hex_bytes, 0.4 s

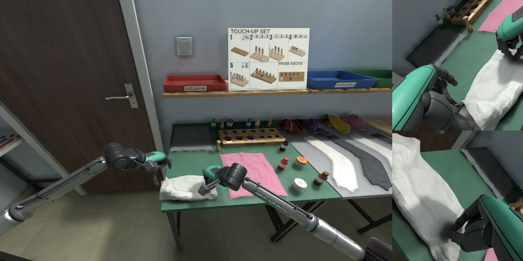R 57 541 323, -1 100 -1, -45 0 90, 0, tips 15 40 124, 17 54 126, 6 44 73, -10 40 64, -21 39 58. L -134 461 328, 16 98 -7, -45 1 -89, 50, tips 15 -2 125, 15 -91 126, 6 -44 74, -9 -40 66, -21 -39 60. Base. Head 0 28. Camera 1296, 0 59 81, 100 0 0

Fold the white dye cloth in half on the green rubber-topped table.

800800800800800800FFF8008008008008008008008008008008008008008008008287A08EE7DD7FA81790E8017EE8038018358008008008007F18007FE800800800800800800800800
